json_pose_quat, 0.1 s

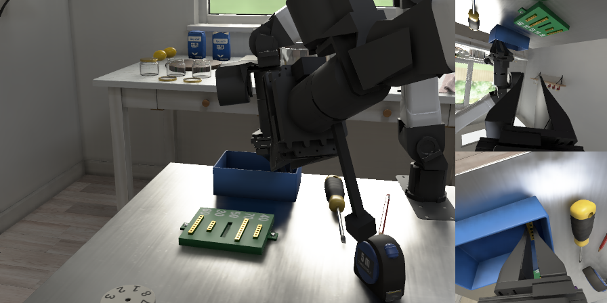R 308 -309 29, -14 15 -98, -97 17 16, 8. L 315 3 162, 38 -78 -49, 91 42 3, 24. Camera 320 600 375, 10 -94 -32, -99 -11 0
{"right": {"position": [0.308, -0.309, 0.029], "rotation": [0.005, 0.636, -0.765, -0.103], "gripper": 0.008}, "left": {"position": [0.315, 0.003, 0.162], "rotation": [0.431, 0.470, 0.725, -0.262], "gripper": 0.024}}

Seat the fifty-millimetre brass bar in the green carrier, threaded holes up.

{"right": {"position": [0.311, -0.309, 0.060], "rotation": [0.005, 0.602, -0.792, -0.099], "gripper": 0.000}, "left": {"position": [0.315, 0.003, 0.161], "rotation": [0.431, 0.470, 0.724, -0.262]}}
